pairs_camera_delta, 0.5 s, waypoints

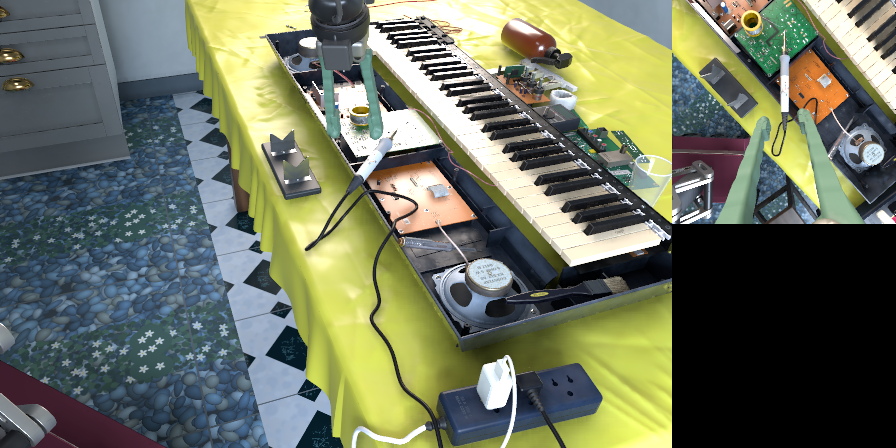R 27 -138 829, 12 59 80, 98 7 -20, 43. Camera 584, 1 -77 -64

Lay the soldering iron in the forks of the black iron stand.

position x=+25 y=-10 z=+69 rotation rx=+2.6 ry=+8.4 rz=+6.6
